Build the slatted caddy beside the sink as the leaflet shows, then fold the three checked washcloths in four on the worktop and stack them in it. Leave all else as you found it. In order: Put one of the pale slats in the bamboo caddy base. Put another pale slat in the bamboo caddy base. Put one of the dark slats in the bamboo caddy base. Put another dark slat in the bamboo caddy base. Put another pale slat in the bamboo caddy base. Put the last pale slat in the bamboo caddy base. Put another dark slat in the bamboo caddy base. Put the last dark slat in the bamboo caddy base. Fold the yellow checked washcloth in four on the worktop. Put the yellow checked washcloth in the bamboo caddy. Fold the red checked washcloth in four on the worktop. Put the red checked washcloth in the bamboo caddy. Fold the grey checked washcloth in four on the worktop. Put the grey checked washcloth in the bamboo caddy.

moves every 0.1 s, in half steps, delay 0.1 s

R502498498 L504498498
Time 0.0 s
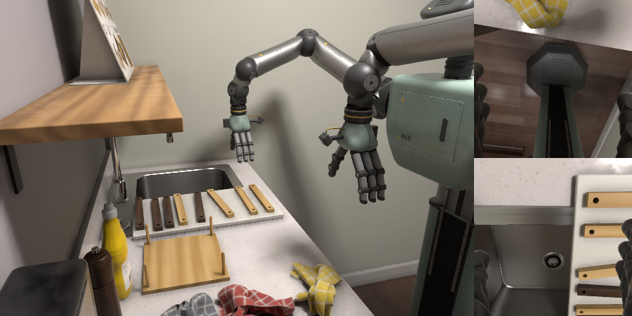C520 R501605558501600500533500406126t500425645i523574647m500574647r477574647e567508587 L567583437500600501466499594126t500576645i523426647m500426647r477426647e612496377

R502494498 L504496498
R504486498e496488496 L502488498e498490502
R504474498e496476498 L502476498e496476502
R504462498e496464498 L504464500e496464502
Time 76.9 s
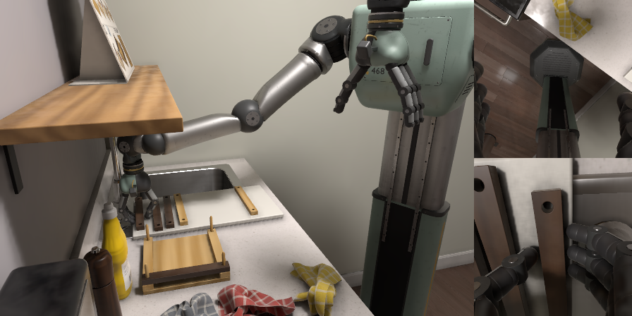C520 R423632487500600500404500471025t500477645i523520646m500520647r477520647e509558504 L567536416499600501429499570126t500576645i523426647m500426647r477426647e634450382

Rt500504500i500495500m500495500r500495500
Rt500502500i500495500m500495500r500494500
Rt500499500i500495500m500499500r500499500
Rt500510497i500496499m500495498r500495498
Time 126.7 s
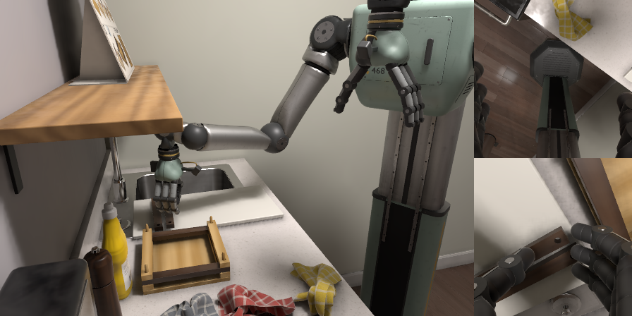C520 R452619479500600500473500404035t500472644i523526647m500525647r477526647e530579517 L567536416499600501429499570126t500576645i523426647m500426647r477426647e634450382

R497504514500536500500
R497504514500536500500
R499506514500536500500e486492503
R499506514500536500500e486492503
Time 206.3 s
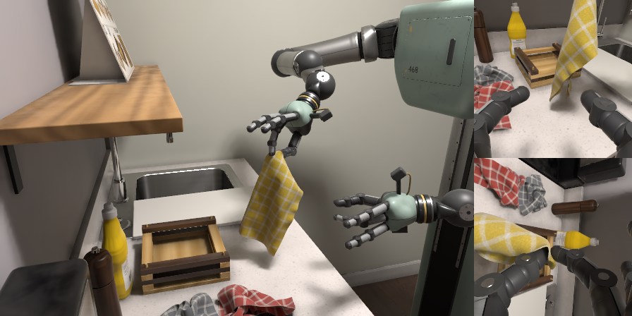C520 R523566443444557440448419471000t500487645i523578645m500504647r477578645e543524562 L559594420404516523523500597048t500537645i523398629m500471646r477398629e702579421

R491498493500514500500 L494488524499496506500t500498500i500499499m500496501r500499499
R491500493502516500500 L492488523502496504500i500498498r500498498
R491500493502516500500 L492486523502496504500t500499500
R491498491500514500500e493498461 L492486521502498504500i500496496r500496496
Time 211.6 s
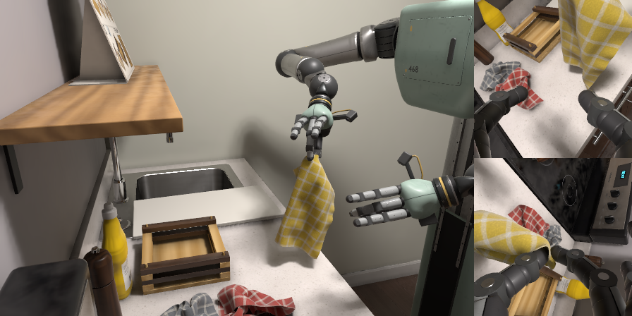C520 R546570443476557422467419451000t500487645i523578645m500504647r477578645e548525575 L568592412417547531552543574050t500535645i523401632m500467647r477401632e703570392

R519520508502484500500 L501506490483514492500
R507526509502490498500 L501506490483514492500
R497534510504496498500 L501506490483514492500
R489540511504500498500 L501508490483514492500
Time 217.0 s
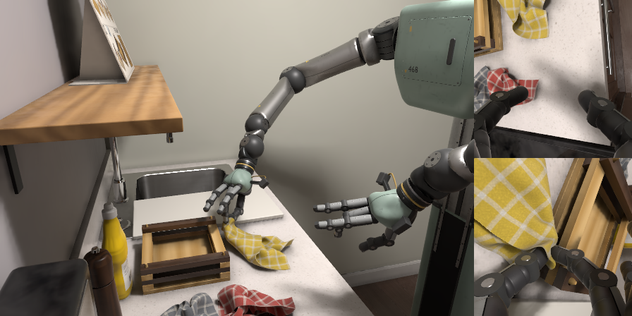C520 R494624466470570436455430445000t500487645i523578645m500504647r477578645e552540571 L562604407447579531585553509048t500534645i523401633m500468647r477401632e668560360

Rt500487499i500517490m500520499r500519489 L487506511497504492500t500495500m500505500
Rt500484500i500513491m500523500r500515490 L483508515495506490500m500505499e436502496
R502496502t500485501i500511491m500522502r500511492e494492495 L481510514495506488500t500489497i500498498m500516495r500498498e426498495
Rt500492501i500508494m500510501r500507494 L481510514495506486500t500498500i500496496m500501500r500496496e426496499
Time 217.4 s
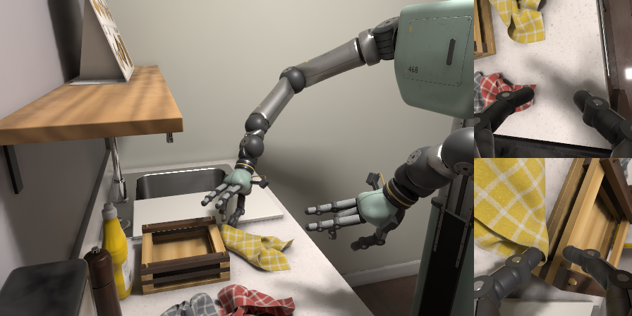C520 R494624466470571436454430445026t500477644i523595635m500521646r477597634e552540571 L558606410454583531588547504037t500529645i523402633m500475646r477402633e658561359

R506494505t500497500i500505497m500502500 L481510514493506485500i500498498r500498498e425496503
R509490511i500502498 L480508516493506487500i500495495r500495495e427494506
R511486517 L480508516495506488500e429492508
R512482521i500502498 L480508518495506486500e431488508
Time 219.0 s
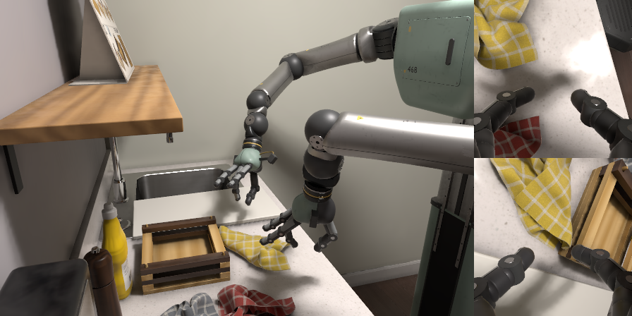C520 R506614479485581443443446438036t500472645i523601630m500526646r477602629e553529582 L540616423496597522598508483035t500527645i523402633m500474647r477402633e604543366

R524498502514500475500 L489516511498500498500e476492518
R524498502514500475500 L491516509e481494514
R524498502514498473500 L491516509e485494513
R524500504514498473500 L491516509e485496513
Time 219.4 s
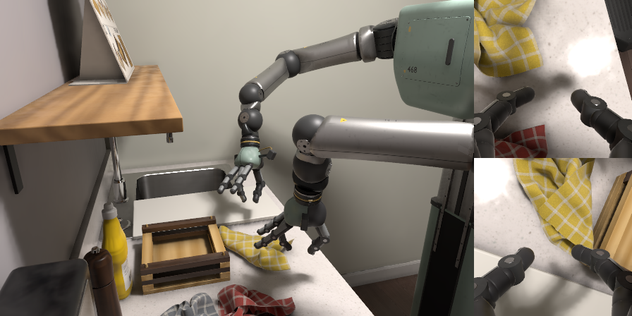C520 R511614480504588453434467433036t500472645i523601630m500526646r477602629e547525573 L537621426498598521598506483035t500527645i523402633m500474647r477402633e598541370

R522498502514498475500 L489516509e485496515
R520498502512500477500 L493516509e485496513
R518496502510500481500 L493512507e487492511
R514498503507500487500 L496506504e489492507
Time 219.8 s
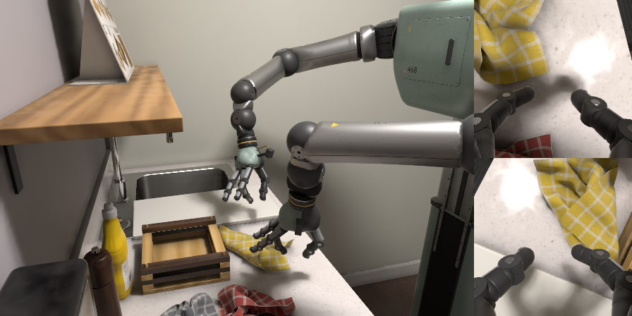C520 R515614480518590460430483431036t500472645i523601630m500526646r477602629e544524566 L535624428498598521598506483035t500527645i523402633m500474647r477402633e596540372

R510498501505498492500 L500502504e492492505
L502502504e493496505
R504498500502500498500
hold
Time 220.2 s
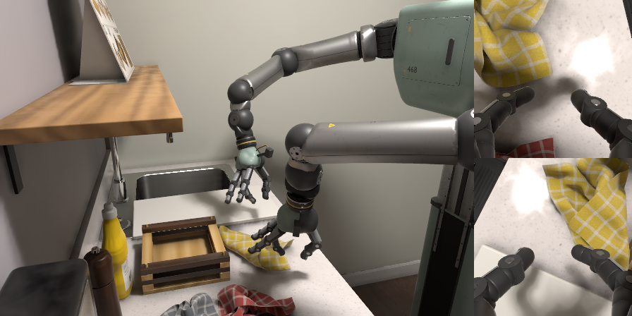C520 R516614481523590463430489430036t500472645i523601630m500526646r477602629e543523563 L534625428497598521598506483035t500527645i523402633m500474647r477402633e595538373

R502498500500500500500
hold
hold
L504498498
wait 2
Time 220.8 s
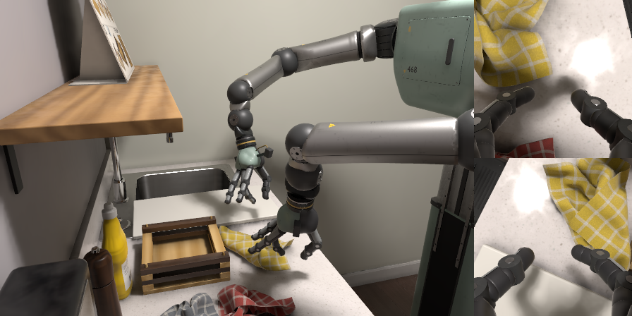C520 R516614481523590464430490430036t500472645i523601630m500526646r477602629e543523562 L534625428497598521598507483035t500527645i523402633m500474647r477402633e595538373

hold
L502502502
L502506504
L501512508
L499520510
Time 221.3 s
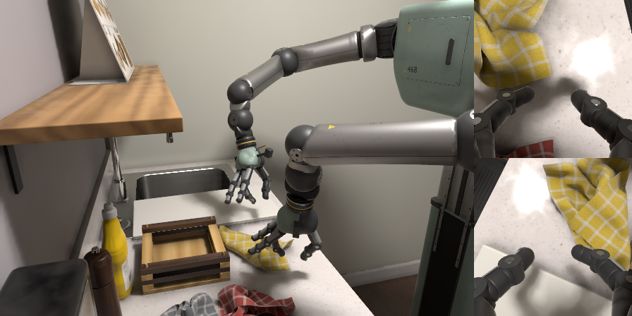C520 R516614481523590464430490430036t500472645i523601630m500526646r477602629e543523562 L534626428497598521598507483035t500527645i523402633m500474647r477402633e595539373

L497526512
L497528514500502502500
L499526514
L499522510
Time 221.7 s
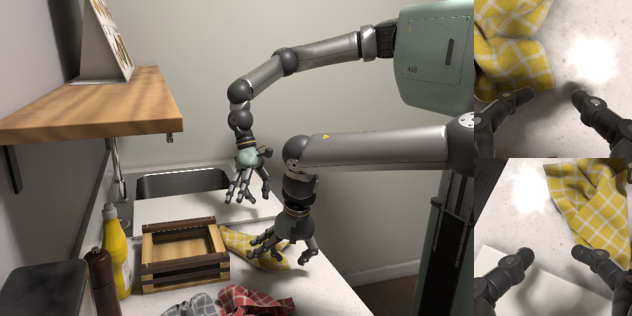C520 R516614481523590464430490430036t500472645i523601630m500526646r477602629e543523562 L533632431497598521598507482035t500527645i523402633m500474647r477402633e594541376

L499518506
L499514506
L502510504
L502508502
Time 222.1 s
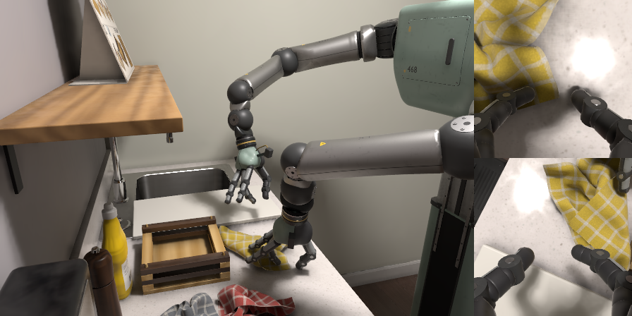C520 R517614481523590464430490430036t500472645i523601630m500526646r477602629e543523562 L532636433497598521598507482036t500528645i523402633m500474647r477402633e593543379

L502510502
L502512502
hold
hold
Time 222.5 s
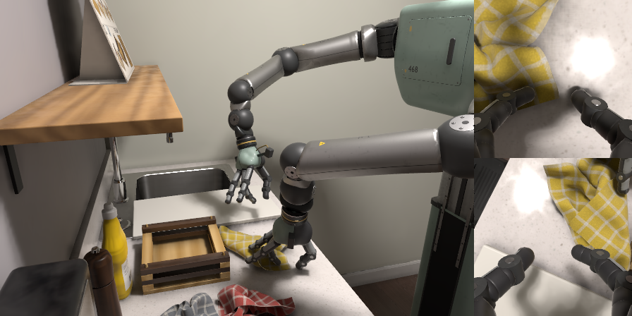C520 R517614481523590464430490430036t500472645i523601630m500526646r477602629e543523562 L532636433498598521598506482035t500528644i523402633m500474647r477402633e592543379

L502508500t500498501m500503500
Lt500497501m500505500
L502504502t500496501
L502504502m500505500
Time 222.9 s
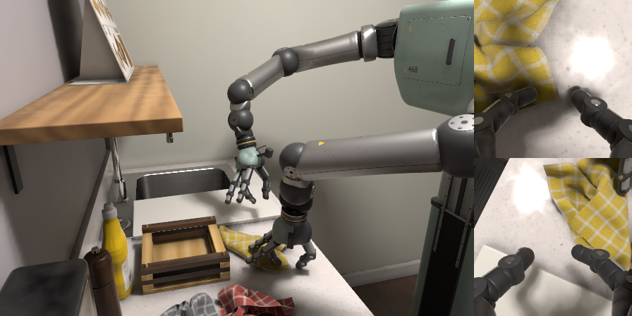C520 R517614481523590464430490430036t500472645i523601630m500526646r477602629e543523562 L532636433498598521598506482032t500527645i523402633m500477647r477402633e592543380

L502504502t500495500m500505500
Lt500495500m500505500
Lt500494500m500505500
Lm500505500
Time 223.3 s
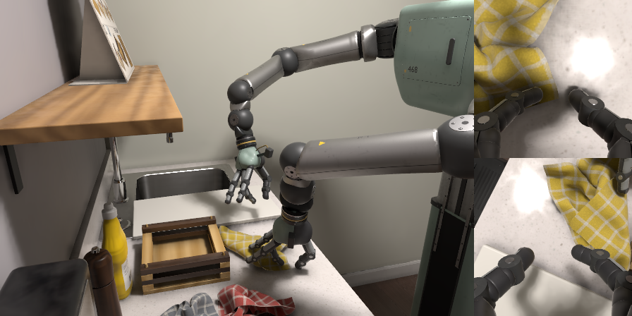C520 R517614481523590464430490430036t500472645i523601630m500526646r477602629e543523562 L532636433498598521598506482024t500525645i523402633m500483647r477402633e592543379

Lt500495500m500505500
Lt500494500m500505500
Lm500505500
Lt500494500m500505500
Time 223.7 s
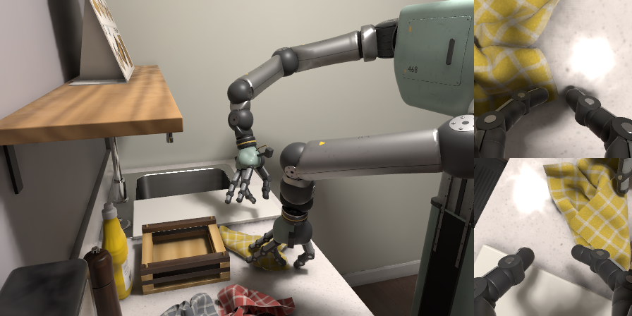C520 R517614481523590464430490430036t500472645i523601630m500526646r477602629e543523562 L532636433498598521598506482015t500521645i523402633m500488647r477402633e592543379

Lt500494500m500505500
Lt500494500m500505500
Lt500494500m500504500
Lt500494500
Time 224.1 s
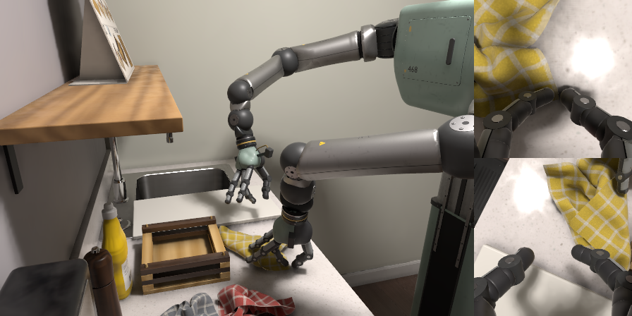C520 R517614481523590464430490430036t500472645i523601630m500526646r477602629e543523562 L532636433498598521598506482003t500516645i523402633m500495647r477402633e593543379

Lt500494500
Lt500494500
Lt500494500
Lt500494500
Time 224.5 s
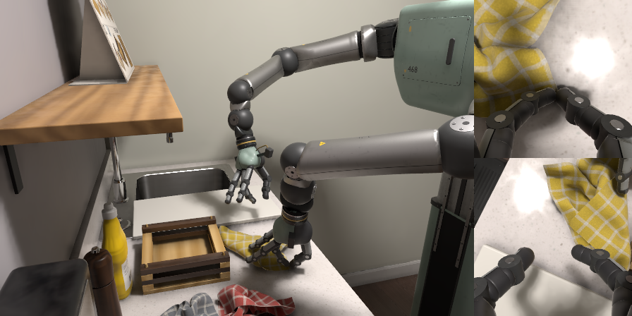C520 R517614481523590464430490430036t500472645i523601630m500526646r477602629e543523562 L532636433497598521598507482000t500510646i523402633m500495647r477402633e593543379

Lt500493497i500496497m500511495r500496497
Lt500484491i500499499m500525485r500499499
Lt500478487i500502502m500533478r500502502
L502502498t500477486i500506505m500534475r500506505
L502496498i500506505m500536474r500506505
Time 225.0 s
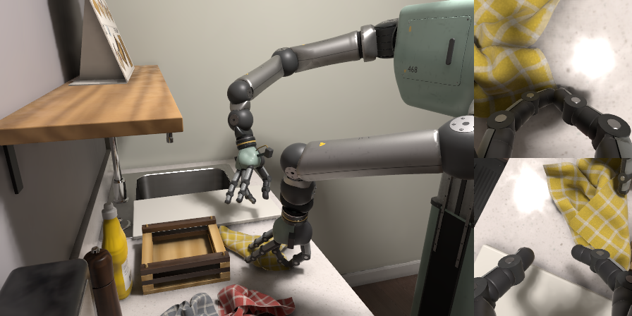C520 R516614481523590464430490430036t500472645i523601630m500526646r477602629e543523562 L532636433497598521598507482000t500507644i523402633m500496646r477402633e593544379

L502492498t500475485i500506505m500539471r500506505
L502486500i500506504r500506504
L504486500
Li500503502r500503502
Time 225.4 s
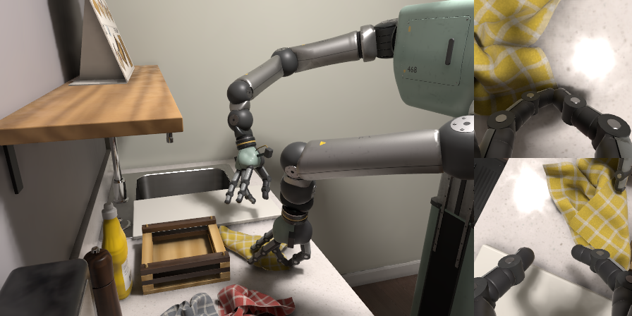C520 R516614481523590464430490430036t500472645i523601630m500526646r477602629e543523562 L532635433497598521598507482000t500507644i523409639m500497646r477409639e593543378

L502496500t500478487i500506503m500534475r500506503
Lt500484490i500507504m500526482r500507504
L502498500t500491494i500507504m500517489r500507504
Lt500488493i500507504m500522487r500507504
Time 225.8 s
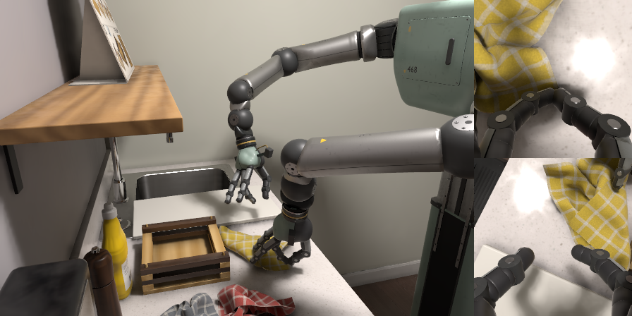C520 R516614481523590464430490430036t500472645i523601630m500526646r477602629e543523562 L532634433497598521598507482000t500507644i523416642m500496646r477416642e593543378

Lt500478487i500502501m500535476r500502501
Lt500475485i500499499m500538472r500499499
hold
L502498500500498500500t500482490i500494497m500529480r500494497
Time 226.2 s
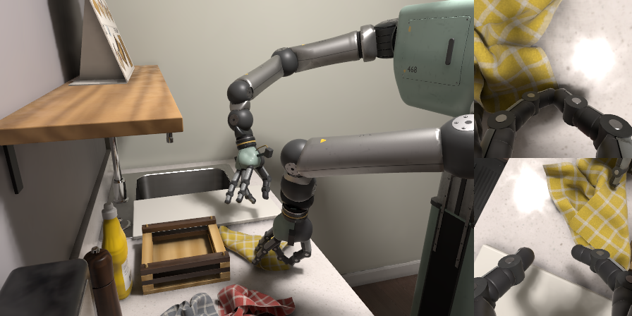C520 R516614481523590464430490430036t500472645i523601630m500526646r477602629e543523562 L532634433497598521598507482000t500508644i523419644m500497646r477419644e593543378

L502498500500496500500t500501498i500487492m500504495r500487492
L500498502498494498500t500516501i500483489m500482500r500483489
L500498502498492498500t500519501m500477501
L498498502498490498500i500490492r500490492
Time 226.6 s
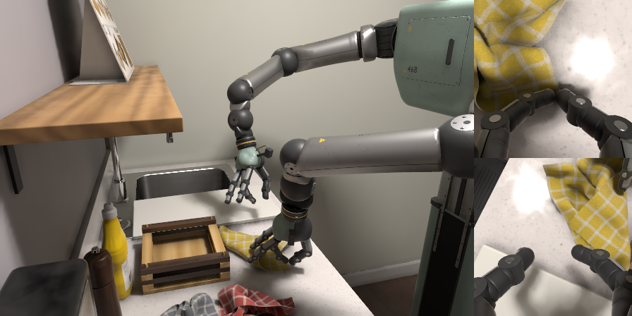C520 R516614481523590464430490430036t500472645i523601630m500526646r477602629e543523562 L532634433497598521599506485007t500515644i523405636m500490645r477405636e593543379

L500498502498490498500i500494495r500494495
L500498504498490498500
L498498504498490498500
L498498502498490498500
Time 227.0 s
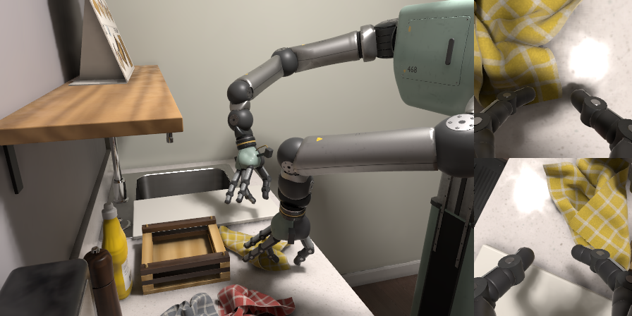C520 R516614481523590464430490430036t500472645i523601630m500526646r477602629e543523562 L531634434497598519600504493035t500527645i523398629m500474647r477398629e592543380

L498498502498492498500
L500498500498492498500
L500500500498494498500
L502502500
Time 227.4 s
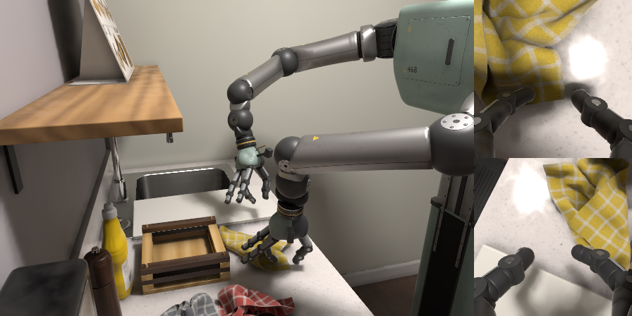C520 R516614481523590464430490430036t500472645i523601630m500526646r477602629e543523562 L530634434498598518600502499036t500528645i523397629m500474647r477397629e590543382

L502504502
L502504500
L504506500
L504506500
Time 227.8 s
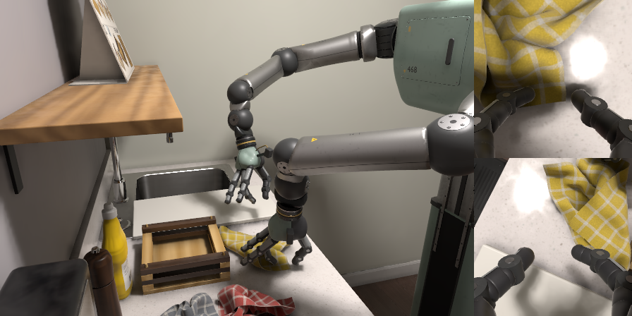C520 R516614481523590464430490430036t500472645i523601630m500526646r477602629e543523562 L530635434498598518600502500036t500528645i523397629m500474647r477397629e590543383

L504506500
L502506500
hold
L502504498
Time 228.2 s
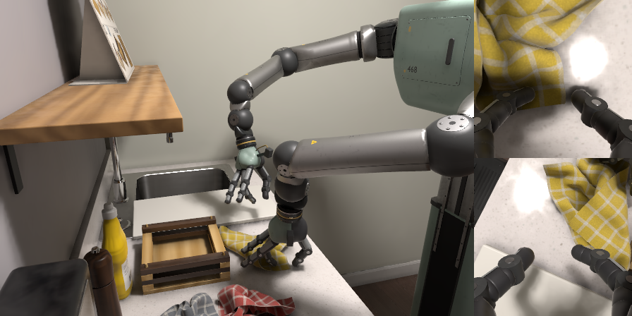C520 R517614481523590464430490430036t500472645i523601630m500526646r477602629e543523562 L530636434499598518600501500036t500528644i523397629m500474647r477397629e590544383

Lt500500501
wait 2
Lt500498500m500503500
Lt500495500m500505500
L502504500500500500500
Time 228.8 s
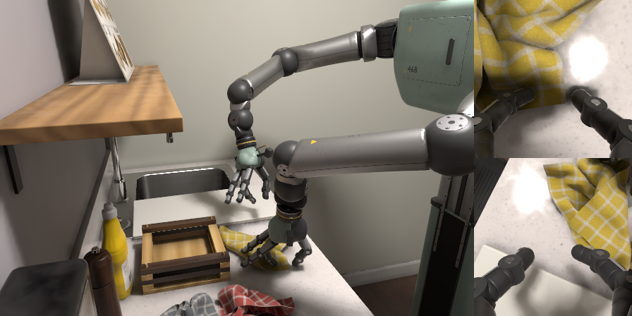C520 R517614481523590464430490430036t500472645i523601630m500526646r477602629e543523562 L530636434499598518600501499034t500528645i523397629m500475647r477397629e590544384

Lm500505500
Lt500495500m500505500
Lt500495500m500505500
Lm500505500
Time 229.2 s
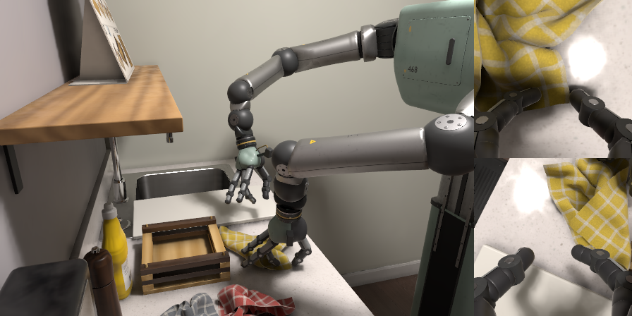C520 R517614481523590464430490430036t500472645i523601630m500526646r477602629e543523562 L530636434500598518600500499026t500526645i523397629m500481647r477397629e590544384

Lt500495500m500505500
Lt500494500m500505500
L500506498m500505500
Lt500494500m500505500
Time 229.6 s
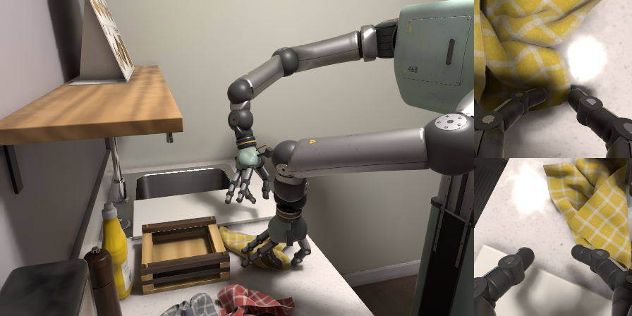C520 R517614481523590464430490430036t500472645i523601630m500526646r477602629e543523562 L530636434500598518600500499019t500523645i523397629m500487647r477397629e590544384

Lt500494500m500505500
Lt500493499m500505500
Lt500493499m500506500
Lt500493499m500506500
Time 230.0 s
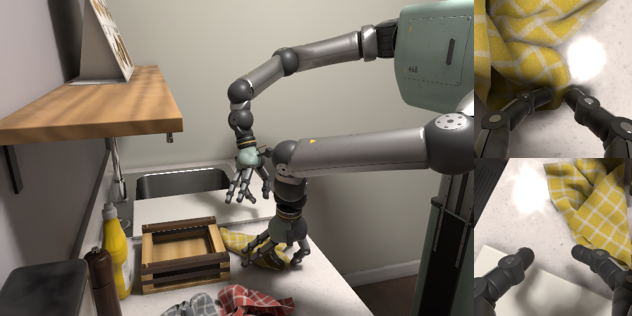C520 R517614481523590464430490430036t500472645i523601630m500526646r477602629e543523562 L530636434500598518600500499011t500521646i523397629m500492647r477397629e590544384

Lm500506500
Lt500494500m500505500
Lt500494500
hold
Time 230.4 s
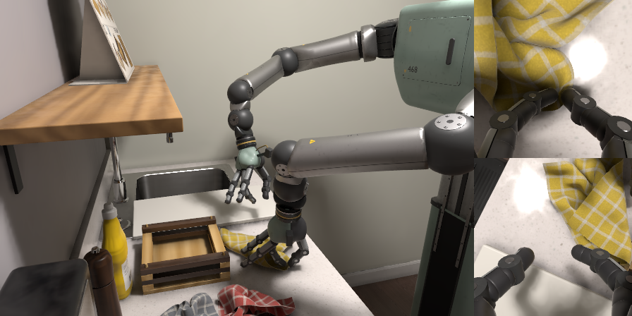C520 R517614481523590464430490430036t500472645i523601630m500526646r477602629e543523562 L530636434500598518600500499001t500517646i523397629m500498648r477397629e590544384

Lt500493499m500502499
Lt500493499
Lt500493499
Lt500493499
Lt500492499
L500506500
L500504498t500492499
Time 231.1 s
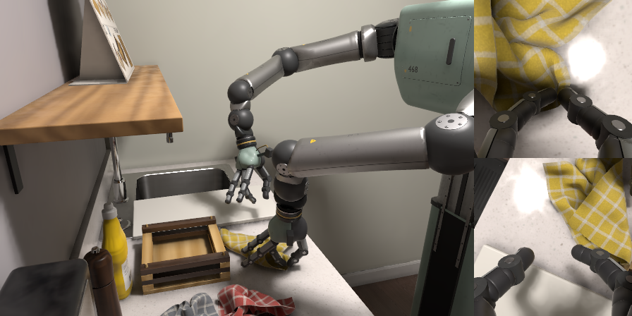C520 R517614481523590464430490430036t500472645i523601630m500526646r477602629e543523562 L530636434500598518600500499000t500514646i523397629m500496648r477397629e590544384

L500498498t500487494i500501501m500518490r500501501
L502494498t500477488i500504504m500533479r500504504
L504486498t500470481i500507506m500543466r500507506
L506480497t500472484i500507506m500540471r500507506
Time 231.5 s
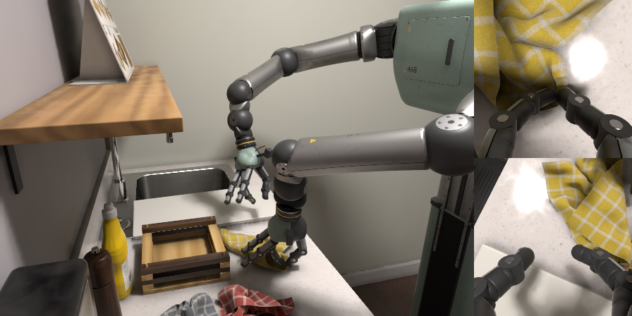C520 R516614481523590464430490430036t500472645i523601630m500526646r477602629e543523562 L530635434500598518600501499000t500512646i523400631m500496648r477400631e590544383

L509480491502498502500t500478488i500507505m500532479r500507505
L513482487506496505500t500484493i500507505m500524487r500507505
L520482480508496505500t500485493i500507505r500507505
L524482476510496505500i500507504m500524487r500507504e532494455
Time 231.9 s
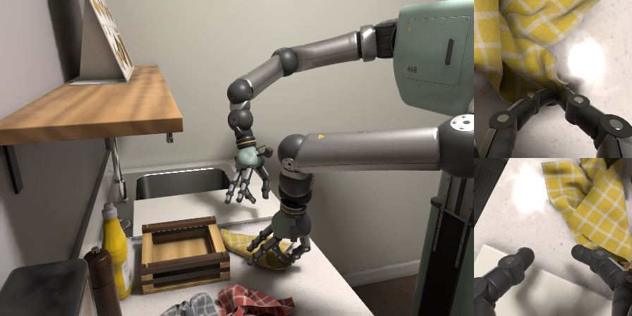C520 R516614481523590463430490430036t500472645i523601630m500526646r477602629e543523563 L532631432497598520600503501000t500512646i523408638m500496648r477408638e592543379

L525482472509494507500
L525484472509494507500
L524486476511494507500i500505502r500505502
L522488480509496507500i500506503r500506503
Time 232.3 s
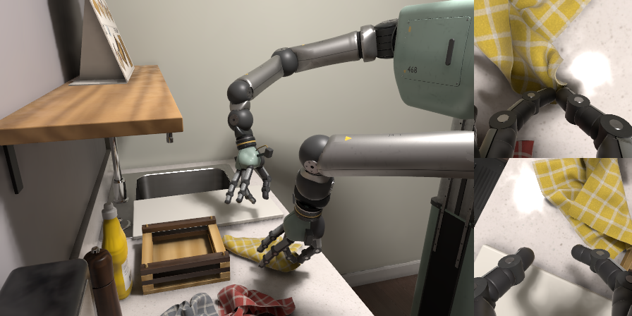C520 R516614481523590464430490430036t500472645i523601630m500526646r477602629e543523563 L536628426491596526600508506000t500512646i523415642m500496648r477415642e601542368

L515490485506498505500i500506503r500506503
L511494491504498502500i500504502r500504502
hold
L502498498
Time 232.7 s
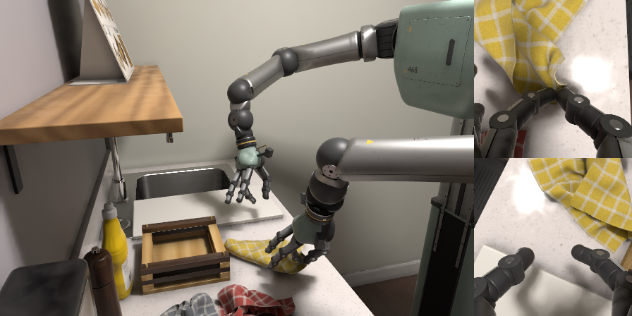C520 R516614481523590464429490430036t500472645i523601630m500526646r477602629e543523562 L539626423487595530599511508000t500512646i523421645m500496648r477421645e609542362

hold
hold
hold
R506500497502502500500t500501500m500499500 L504498498502500500500
R511502491502506500500t500500501 L504496496504500500500
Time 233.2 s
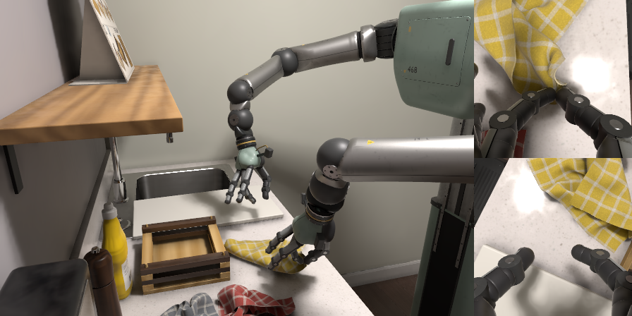C520 R516614481523590464429490430036t500472645i523601630m500526646r477602629e543523562 L539626423487595530599510508000t500512646i523422645m500496648r477422645e609542362

R519504486504512500500t500507498i500500499m500489497r500498502 L507496493506500503500
R526506480506514503500t500501500i500501499m500499500r500501500 L507494491508498505500
R531508473510518503500t500502500i500502498m500499500 L509492487512498505500
R533508469510522501500t500510497i500501499m500487496r500497503 L511492485514498503500
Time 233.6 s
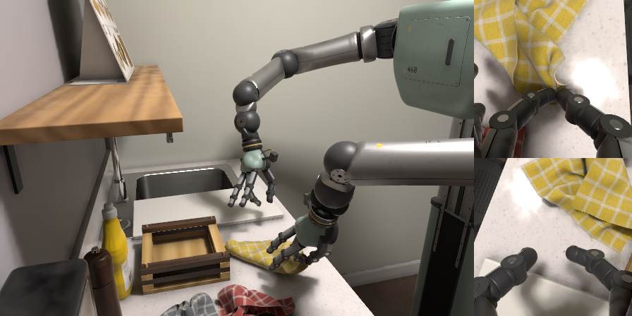C520 R520615477519592465424492436029t500475644i523599632m500521645r477603629e543525562 L540625421485593535599512510000t500512646i523422645m500496648r477422645e612542360

R535508467510522501500t500500501i500503497m500501501r500499500 L512492483512498503500
R537510467510522503500t500503500i500503498m500496500r500500499 L509492485512498505500
R535510469510522503500t500496502i500504496m500508503r500503497 L509492487514498505500
R535510469510522501500r500502498 L511492485514498505500
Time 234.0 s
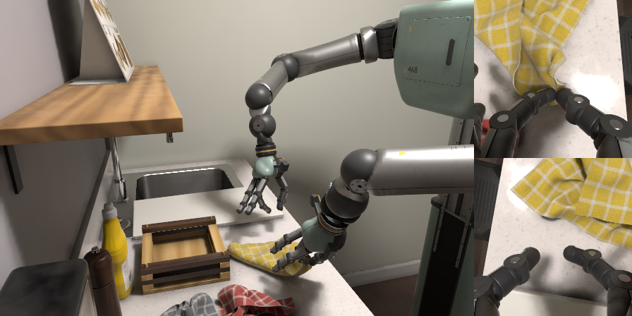C520 R527618470512595470414495449022t500478644i523600631m500518645r477599633e543528558 L541624417482589543598514512000t500512646i523422645m500496648r477422645e619542356

R535510469510522501500i500502498 L509492485514498505500
R535510469510522501500t500499500m500502500 L509492485512498505500
R533510471510518501500 L509492487510498505500
R529512472508516503500r500503498 L507492491510498503500
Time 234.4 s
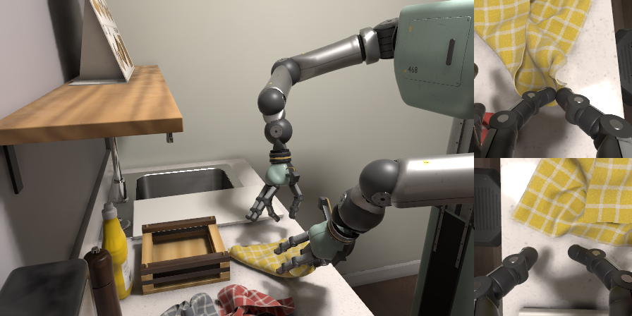C520 R534620463507597476407498464029t500476645i523603629m500523647r477598633e543531551 L543622414478584550597517515000t500512646i523422645m500496648r477422645e625542352

R526516476506512503500 L507494493508500503500
R522518480504508500500r500504496e501508466 L504496496506500503500
R515516485r500503497e500504474
R511514489
